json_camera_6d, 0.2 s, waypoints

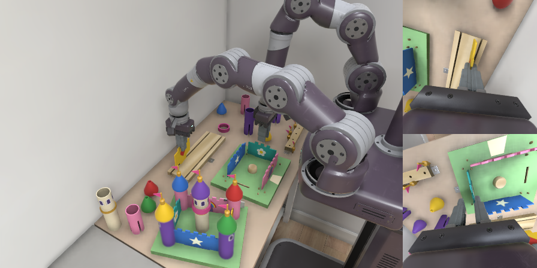R 243 9 1096, 2 81 59, -56 50 -66, 24. L -74 49 1073, 3 81 59, -90 -23 36, 3. Base. Camera 784, -3 -81 -59
{"right": {"position": [0.243, 0.009, 1.096], "rotation": [0.831, 0.313, -0.459, -0.555, 0.503, -0.662], "gripper": 0.024}, "left": {"position": [-0.074, 0.049, 1.073], "rotation": [-0.425, 0.545, -0.723, -0.905, -0.227, 0.361], "gripper": 0.003}, "base": [0.000, 0.000, 0.000]}

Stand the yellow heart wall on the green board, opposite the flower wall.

{"right": {"position": [0.240, -0.024, 1.111], "rotation": [0.734, 0.388, -0.557, -0.678, 0.449, -0.581], "gripper": 0.055}, "left": {"position": [-0.034, 0.042, 1.043], "rotation": [-0.175, 0.581, -0.795, -0.984, -0.072, 0.164], "gripper": 0.000}, "base": [0.000, 0.000, 0.000]}
